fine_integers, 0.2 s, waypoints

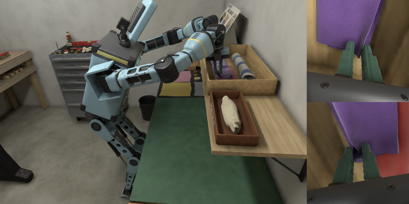R 631 -146 378, 14 -1 -99, 99 -4 14, 15. L 632 105 374, 14 0 -99, -99 5 -14, 13. Base. Camera 460 -1200 833, -15 84 -52, 99 13 -8
63086,-14584,37778,21940,20979,1415,1481,63163,10469,37441,-20849,22025,-1472,1347,0,0,0

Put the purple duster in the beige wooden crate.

62719,-14575,37572,22032,21101,1249,1618,62764,10473,37277,-20926,22111,-1297,1346,-4,-15,0
